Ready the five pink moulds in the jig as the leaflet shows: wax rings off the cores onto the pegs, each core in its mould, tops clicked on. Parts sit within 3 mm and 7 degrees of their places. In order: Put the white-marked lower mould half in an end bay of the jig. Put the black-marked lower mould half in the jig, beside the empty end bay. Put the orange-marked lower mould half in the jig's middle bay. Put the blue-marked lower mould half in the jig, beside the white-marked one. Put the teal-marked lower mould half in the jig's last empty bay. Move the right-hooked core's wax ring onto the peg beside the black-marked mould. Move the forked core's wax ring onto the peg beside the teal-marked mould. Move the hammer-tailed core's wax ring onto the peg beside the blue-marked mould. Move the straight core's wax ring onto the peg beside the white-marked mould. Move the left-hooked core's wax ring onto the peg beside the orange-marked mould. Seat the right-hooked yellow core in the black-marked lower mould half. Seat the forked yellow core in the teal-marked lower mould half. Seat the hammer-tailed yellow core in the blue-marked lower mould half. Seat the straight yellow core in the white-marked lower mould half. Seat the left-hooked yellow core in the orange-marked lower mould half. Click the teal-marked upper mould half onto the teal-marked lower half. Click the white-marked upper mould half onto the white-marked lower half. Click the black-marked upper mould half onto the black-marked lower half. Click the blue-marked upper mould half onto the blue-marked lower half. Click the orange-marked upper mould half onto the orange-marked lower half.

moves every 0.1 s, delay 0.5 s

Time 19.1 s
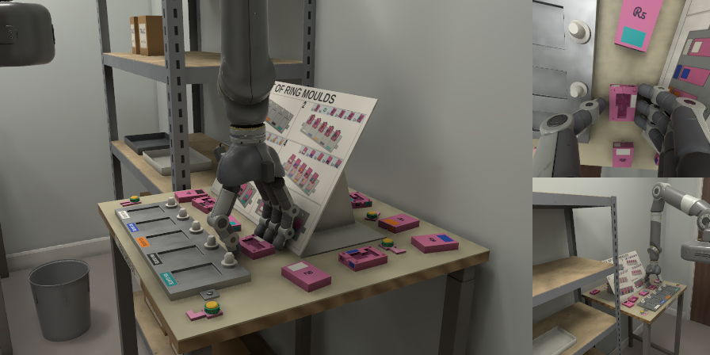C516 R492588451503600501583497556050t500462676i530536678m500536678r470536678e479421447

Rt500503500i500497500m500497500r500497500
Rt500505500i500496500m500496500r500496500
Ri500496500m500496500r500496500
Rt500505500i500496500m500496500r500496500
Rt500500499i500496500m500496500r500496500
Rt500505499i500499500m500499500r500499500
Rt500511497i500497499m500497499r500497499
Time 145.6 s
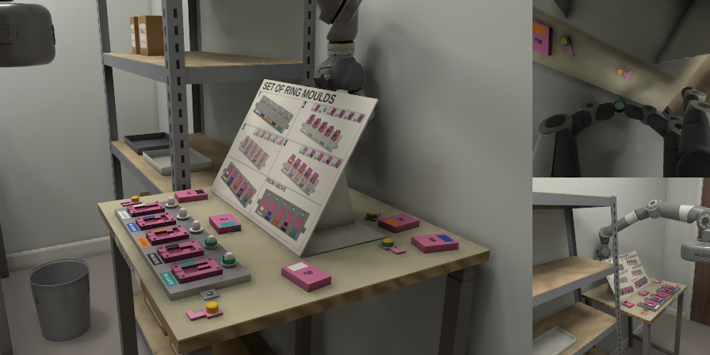C516 R541552532503600506424499565013t500478658i530605672m500515661r470600673e486443452

R484468487497487507500e500494492
R478480484498479507500e500493486
R466491479498471506500e501493475
R456498474499464505500e502494466
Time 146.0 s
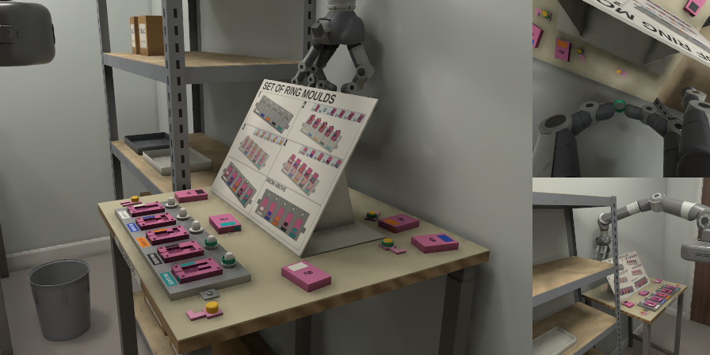C516 R538527529499600502427497568013t500478658i530605672m500515661r470600673e485435447

R453505472501460505500e502498462
R454510474502460506500e503507463
R455516476503459506500e505516465
R457521477503459505500e506523469
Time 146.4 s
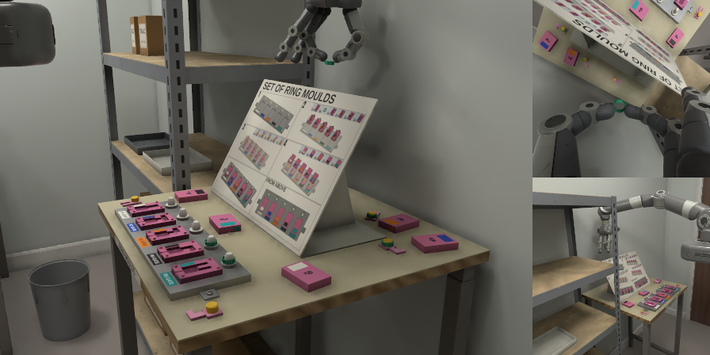C516 R529514523491600497412493547013t500478658i530605672m500515661r470600673e485431439

R460528478503459504500e505525472
R462535479503460503500e505530477
R464539481503460502500e505537477
R465541481504459501500e504544479
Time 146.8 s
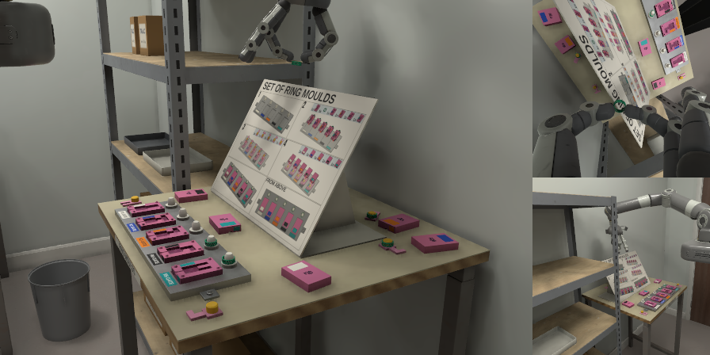C516 R509516511488599493402487488013t500478658i530605672m500515661r470600673e486433422

R465542481503459500500e502547481
R465541481503460500500e499548481
R466542481503460499500
R465543482502459499500e493549483
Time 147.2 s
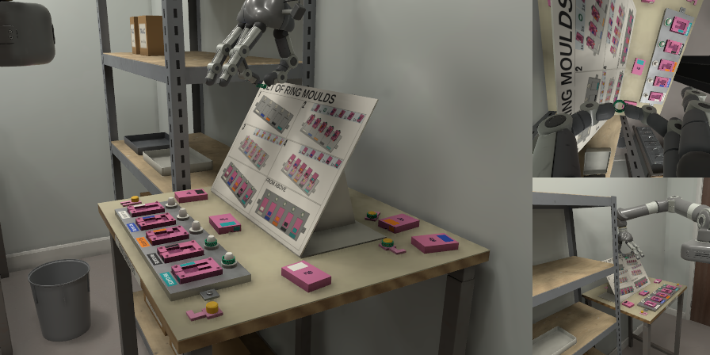C516 R491530502489599490429486431013t500478658i530605672m500515661r470600673e488447410

R464543481501459499500e490552485
R466544482501460499500e487549484
R471543484501466499500e484546485
R477540488501474499500e484539488
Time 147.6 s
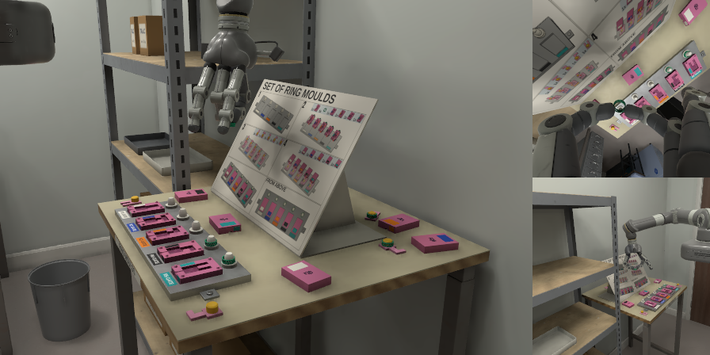C516 R476548493496599491484490402013t500478658i530605672m500515661r470600673e488468401

R486531493500485499500e489526493
R495521497500494500500e497507500
R499513499e502496503
R500507499e503494503
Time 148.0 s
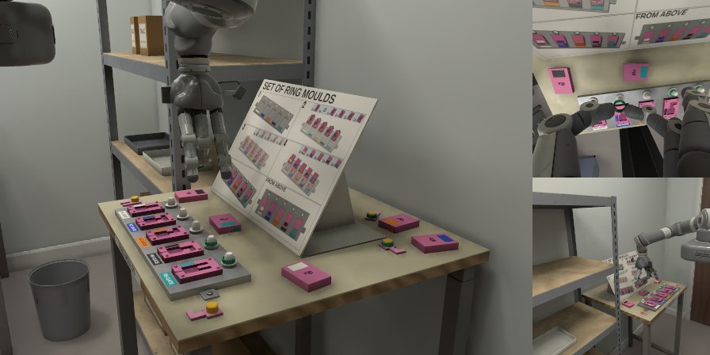C516 R461568485503600493545492411013t500478658i530605672m500515661r470600673e482490394

R500503499
hold
hold
R501501499
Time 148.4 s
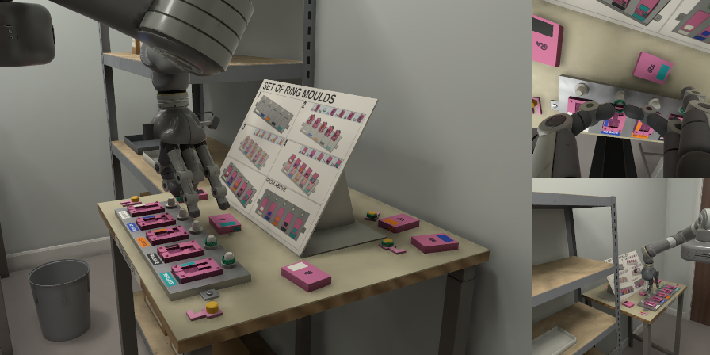C516 R456581483505600494562492422013t500478658i530605672m500515661r470600673e480496393

R502503497
R501508498
R500512499
R500511500
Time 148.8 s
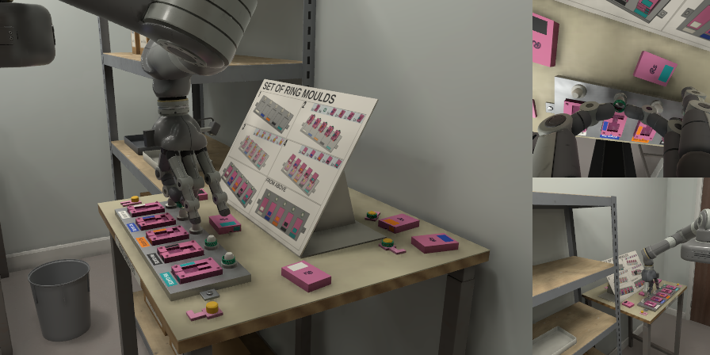C516 R456582482505600494562492422013t500478658i530605672m500515661r470600673e480495393

R500506500e502497504
R500502500
hold
hold
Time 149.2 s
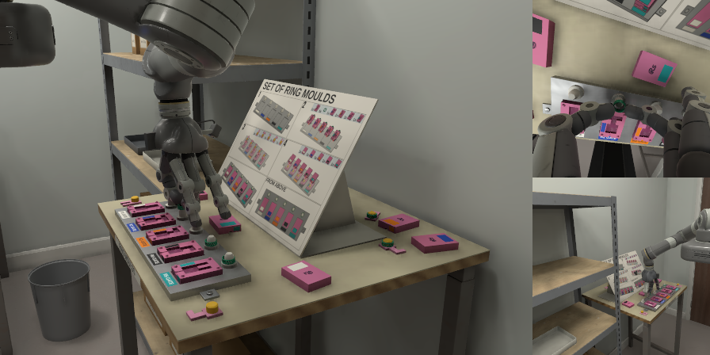C516 R457584482504600494562493422013t500478658i530605672m500515661r470600673e479497392

Rt500503499m500496498
R500499500t500501499m500499499
Rt500499500m500501500
R500499500t500497500m500502500
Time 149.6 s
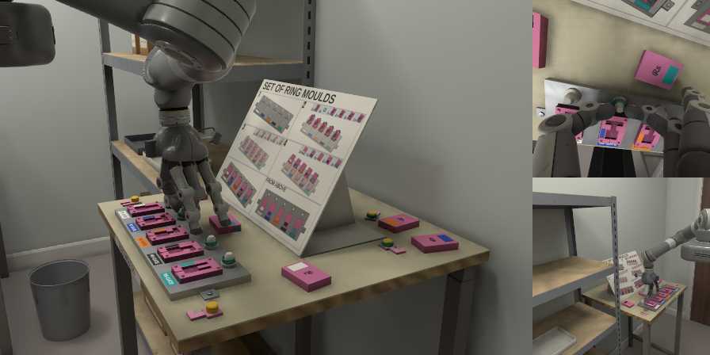C516 R457587482505600494562493422013t500478658i530605672m500515661r470600673e480496393

R500498500t500496500m500504500
Rt500492500i500508495m500511500r500510494
Rt500496500i500512491m500509500r500515491
Ri500514489r500516490
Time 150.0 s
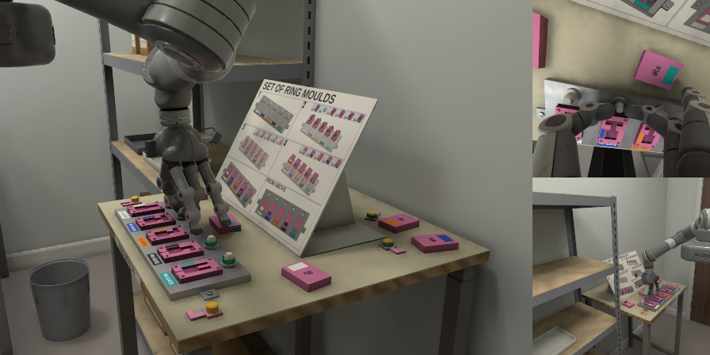C516 R457587482505600494562493422014t500478658i530605672m500515661r470600673e480496393

Ri500510492m500502499r500512491
Ri500510491r500510492
Ri500508493r500507494
Rr500505496e508483507
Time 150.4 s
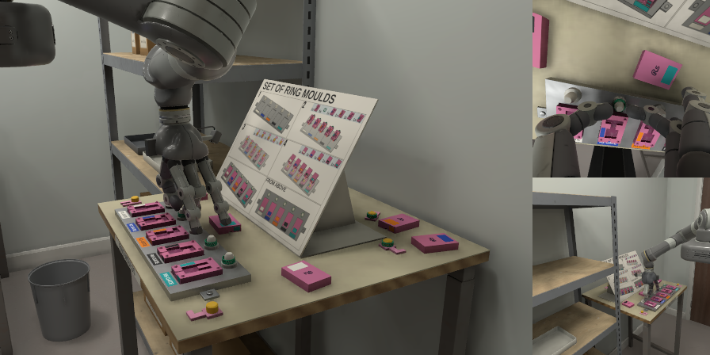C516 R457586482505600494562493422026t500473658i530610669m500522661r470605671e480495393

Ri500503497e514469514
Re515465517
Re514463518
R500499500500500500500i500503497e512464520
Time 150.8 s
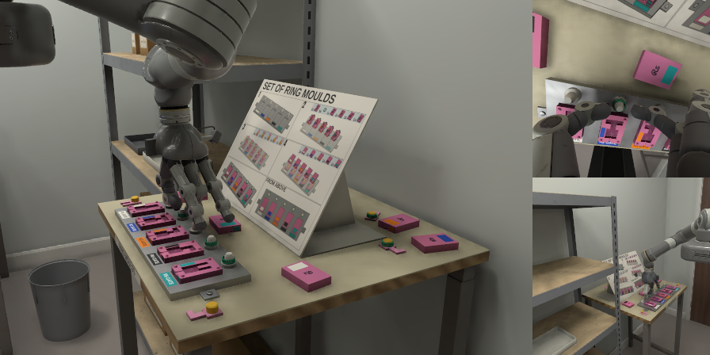C516 R457586482505600494562493422030t500472658i530620662m500525660r470621660e480495393

R500499500i500503497e510465520
Ri500503497e508465522
Re506467523
Ri500505496e504468524
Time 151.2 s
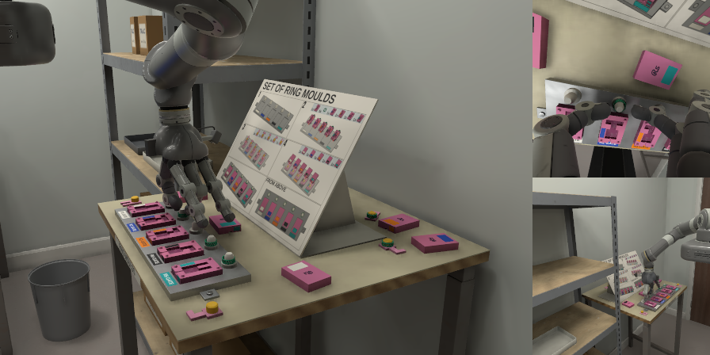C516 R457586482505600494562492422030t500472658i530618663m500525660r470624657e486480400

Ri500506495e503467524
Re501467526
Ri500505496e499469528
Ri500505496e497472529
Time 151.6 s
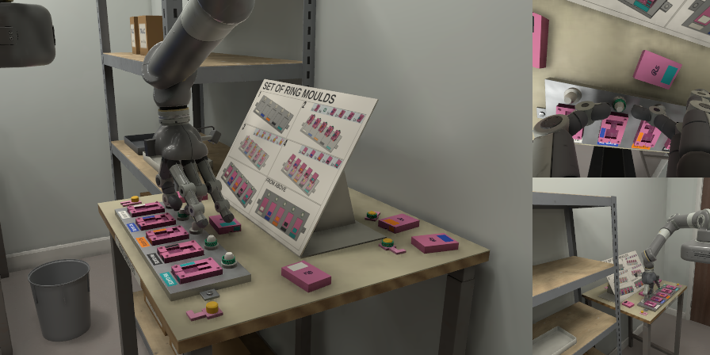C516 R457586482505600494562492422030t500472658i530616665m500525660r470624657e490465410

Ri500505496e496473527
Ri500503497e494474529
Re492475531
Ri500502498e491476530
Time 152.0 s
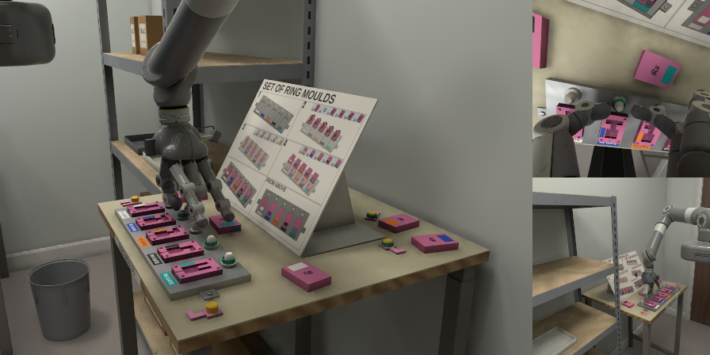C516 R457586482505600494562492422030t500472658i530618663m500525660r470624657e491451422

Re490478529
Re488480530
Re487481530
Re486483530
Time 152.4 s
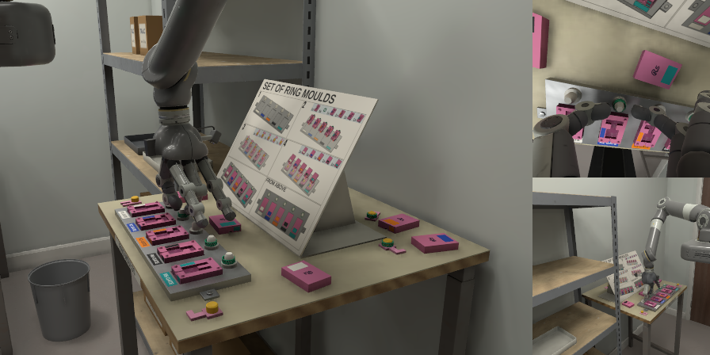C516 R457586482505600494562492422030t500472658i530623658m500525660r470624657e488440435

Re488487524
hold
hold
R500491499t500501499
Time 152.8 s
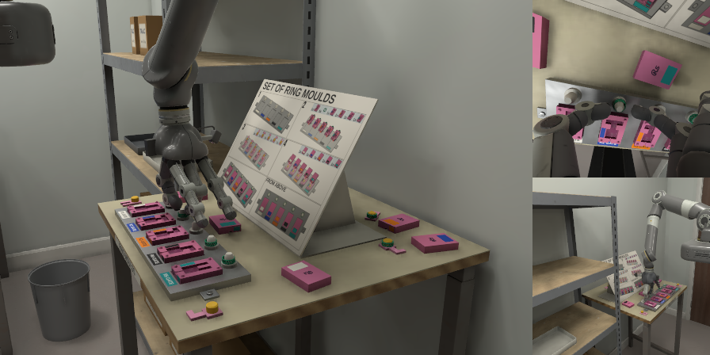C516 R457586482505600494562492422030t500472658i530625657m500525660r470624657e483431449

R502480500
R510468502
R520459502500501500500e478456486
R531455503e480458474
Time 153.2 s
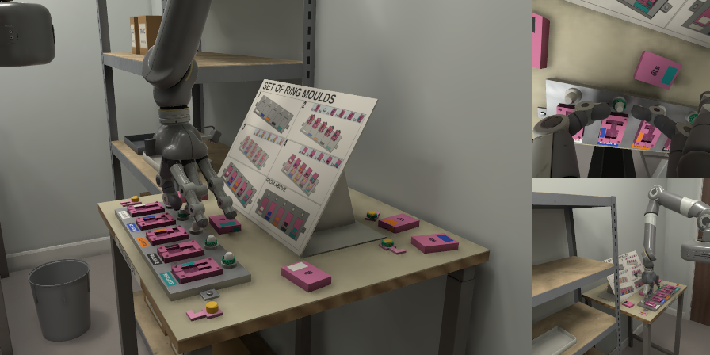C516 R457586482505600494562492422030t500472658i530625657m500525660r470624657e480427454

R539455504501502500500e483466466
R542455505e487474461
R543456504501502501500
R544456504501503501500
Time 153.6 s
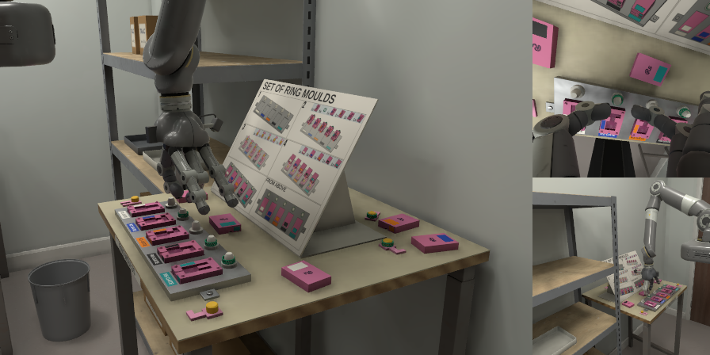C516 R460575482505600494562492422030t500472658i530625657m500525660r470624657e473412451

R544457504501503500500
R545458505
R546460506501500500500
R548461507502500499500
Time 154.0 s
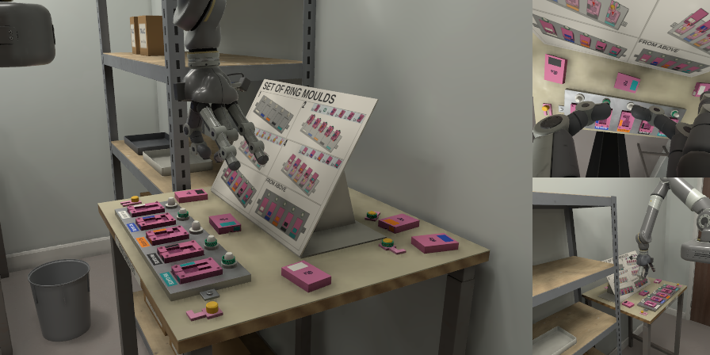C516 R477555484506600495560493420030t500472658i530625657m500525660r470624657e466400435

R550464507502499499500
R552470507502498499500
R555477508502498499500
R555489508502498499500
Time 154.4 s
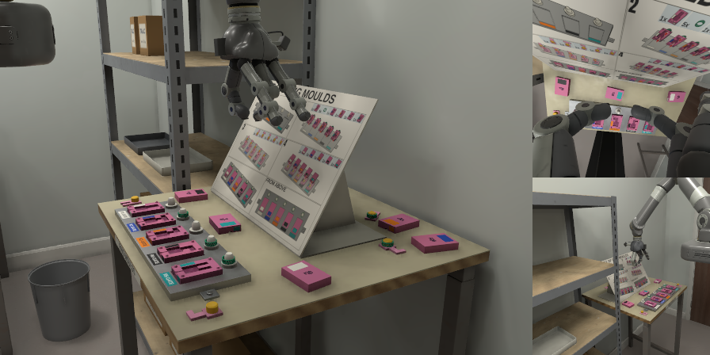C516 R496536486506600497557494418030t500472658i530625657m500525660r470624657e463396425

R552503507502498499500
R546520505
R539534504501500499500
R531546501502502499500
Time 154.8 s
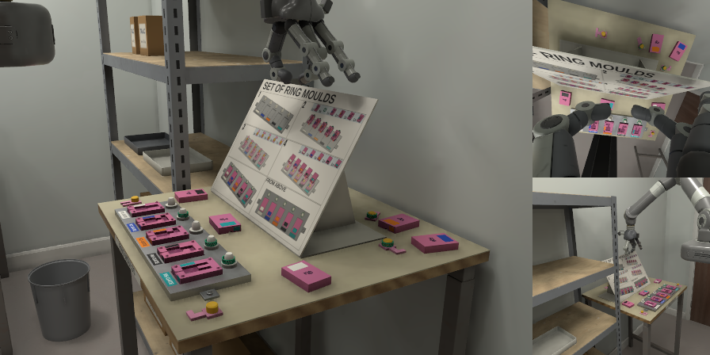C516 R518521489508600500559496419030t500472658i530625657m500525660r470624657e466400421

R523554498502503499500
R515558496501504498500
R509556496500504498500
R505548496500503499500
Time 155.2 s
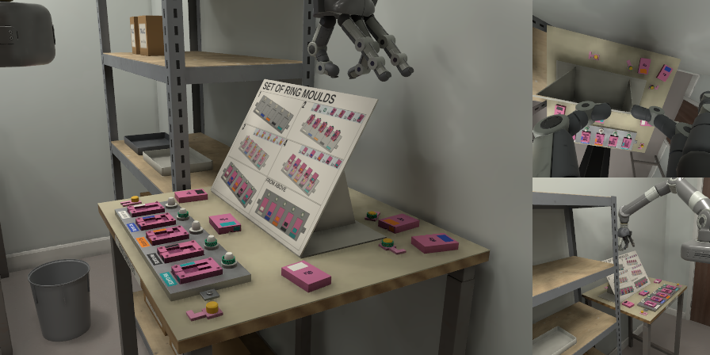C516 R540525492507600502560497420030t500472658i530625657m500525660r470624657e478415424

R503540497501503499500
R502539497501504499500
R501542496500504499500
R501544497500503499500
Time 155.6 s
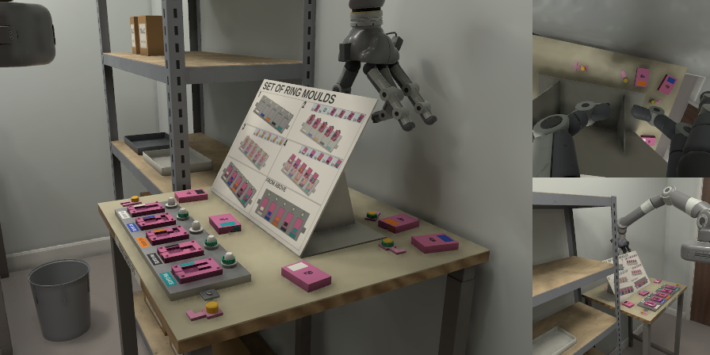C516 R549548491507600503557499418030t500472658i530625657m500525660r470624657e486432427

R500542497
R500533497500502499500
R500522499
R499512500
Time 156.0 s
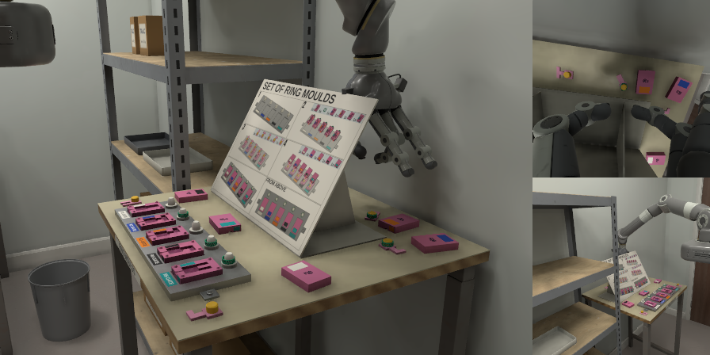C516 R551567490507600504552499415030t500472658i530625657m500525660r470624657e489444429

R499507500
R500503500
hold
hold
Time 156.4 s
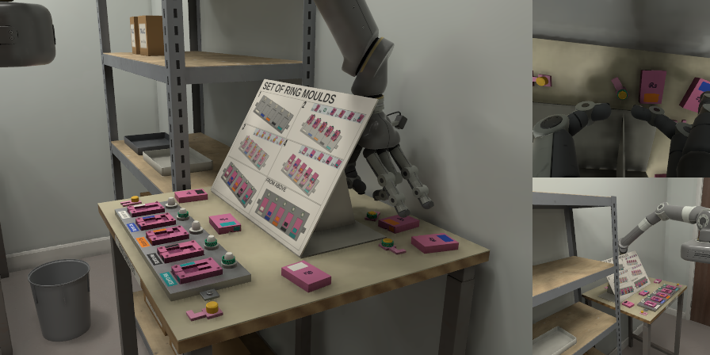C516 R551583489508600503550499413030t500472658i530625657m500525660r470624657e491454432

hold
R503502502500499500500
R506504503500498500500
R504508503
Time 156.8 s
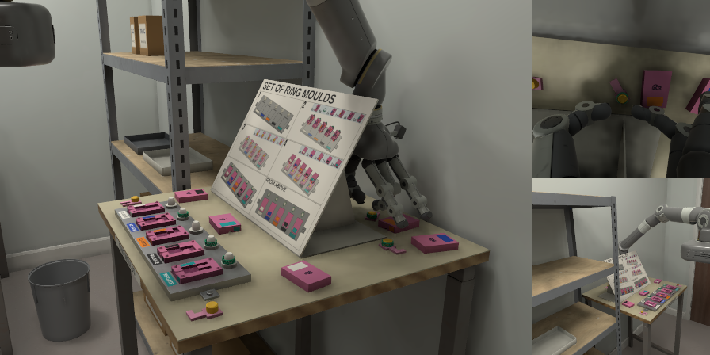C516 R551586489508600503550499413030t500472658i530625657m500525660r470624657e491455432

R502509501
R500507500
R500505499
hold
hold
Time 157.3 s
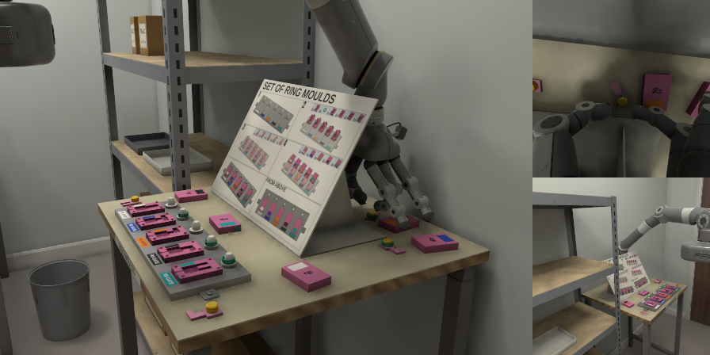C516 R553587490508600503551499414030t500472658i530625657m500525660r470624657e491458433

hold
Rt500505500m500495500
hold
hold
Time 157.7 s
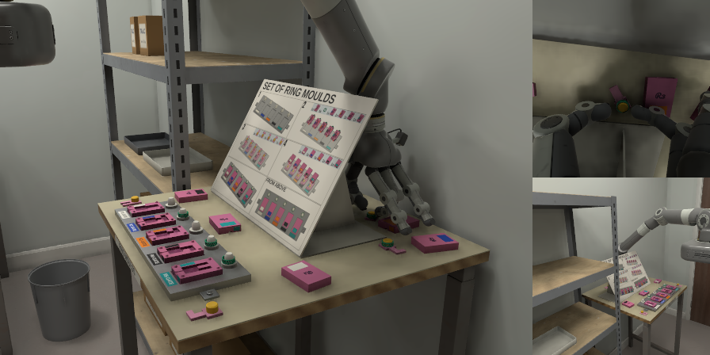C516 R553590490508600503551499414030t500472658i530625657m500525660r470624657e491460434

Rt500503500m500495500
Rt500503500m500495500
Rt500503500m500495500
Rt500503500m500495500
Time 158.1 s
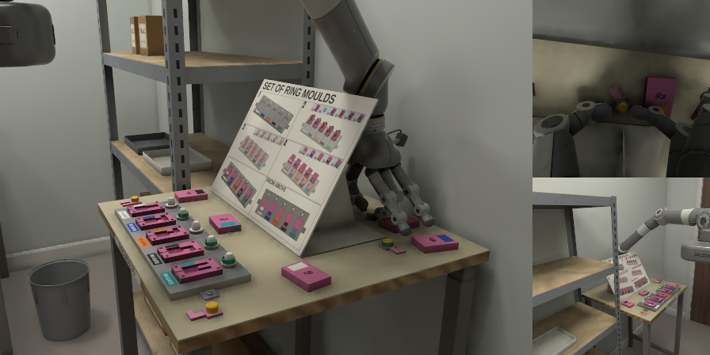C516 R553590490508600503551499414023t500475658i530625657m500522660r470624657e491460434

Rt500504500m500495500
Rt500500499i500499501m500498499
Rt500502498i500494505m500495497r500495504
Ri500493506r500493506
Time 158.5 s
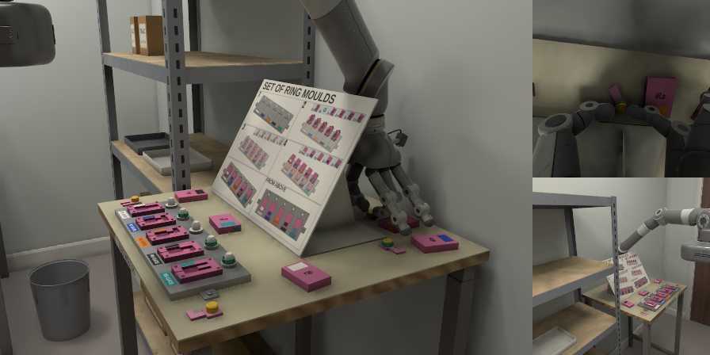C516 R553590490508600503551499414015t500479658i530625657m500517660r470624657e491460434

R500499500t500504498i500492506m500494497r500492506
R500498500i500492506r500492506
R500497500i500492506r500492506
R500495500i500492505r500492505
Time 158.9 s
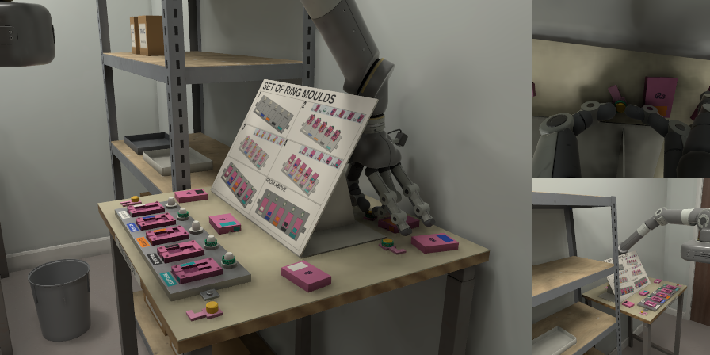C516 R553590490508600503551499414014t500479658i530623658m500516660r470624658e491460434

R500492500i500492505r500492505
R500484500i500492505r500492505
R499474501500499501500i500492504
R498467502i500494503r500494504
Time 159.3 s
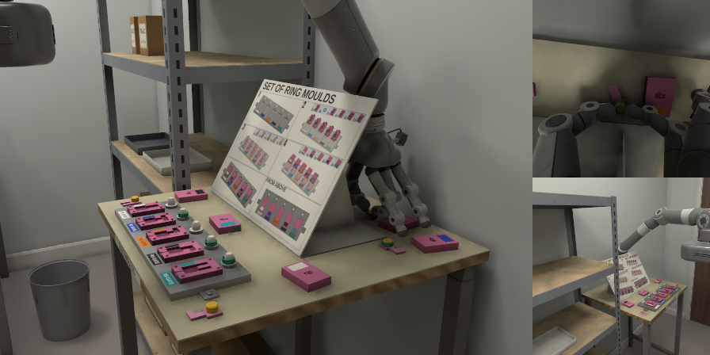C516 R553590490508600503551499414013t500479658i530613666m500516660r470614665e491460433

R497466503500498500500
R497465505500497500500
R496464505500497500500
R495462505500497501500e493472498
